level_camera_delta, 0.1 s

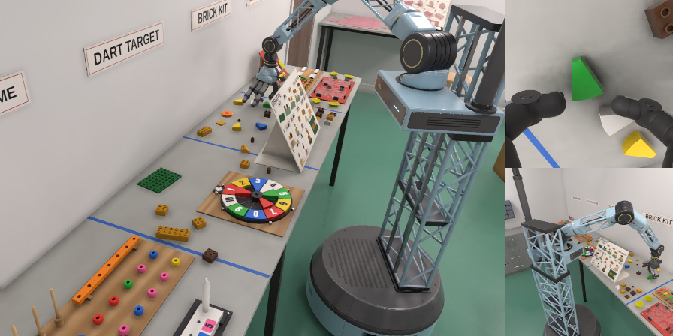R 118 796 1931, -4 100 -3, -71 -5 -70, 46, tips 0 -36 158, 30 122 160, 0 34 160, -30 125 157. Base. Camera 826, 3 53 85, 100 -6 0

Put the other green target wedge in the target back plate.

R498511501500500500501t500500500i500504496m500500500r500499500 B500500500
